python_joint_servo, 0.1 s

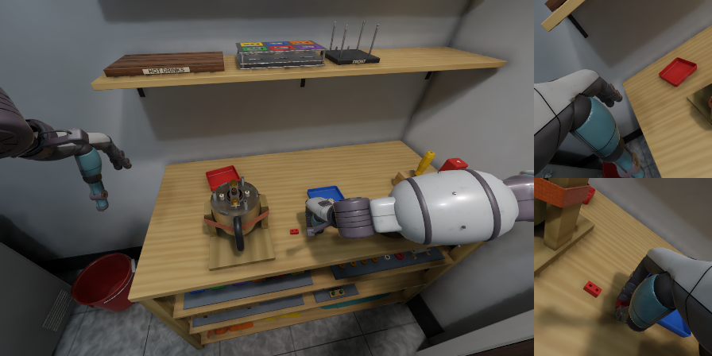R joints 109 65 -118 130 22 -61 91, 580 -238 21, 5 0 -100, 100 0 5, 0, tips 21 44 152, 26 71 155, 9 56 79. L joints 114 73 -84 129 62 -74 60, 629 293 276, 0 0 -100, -100 0 0, 119, tips 22 14 152, 30 -130 154, 6 -130 154. Torso joints 471. Base. Head -10 42. Camera 201 -14 619, 73 -13 -67, -17 -99 0
right.servo_j([1.902, 1.128, -2.058, 2.276, 0.387, -1.060, 1.586])
right.gripper.move(0.000)
right.move_thumb(0.021, 0.044, 0.152)
right.move_index(0.026, 0.071, 0.155)
right.move_middle(0.009, 0.056, 0.079)
left.servo_j([1.993, 1.271, -1.473, 2.246, 1.087, -1.295, 1.039])
left.gripper.move(0.119)
left.move_thumb(0.022, 0.014, 0.152)
left.move_index(0.030, -0.130, 0.154)
left.move_middle(0.006, -0.130, 0.154)
torso.move(0.471)
base.move(0.000, 0.000, 0.000)
head.move(-0.173, 0.734)

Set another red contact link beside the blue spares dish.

right.servo_j([1.895, 1.125, -2.059, 2.271, 0.376, -1.059, 1.593])
right.move_thumb(0.028, 0.067, 0.143)
right.move_index(0.029, 0.046, 0.145)
left.servo_j([1.994, 1.269, -1.473, 2.243, 1.088, -1.296, 1.038])
base.move(0.000, 0.000, 0.001)
head.move(-0.176, 0.734)
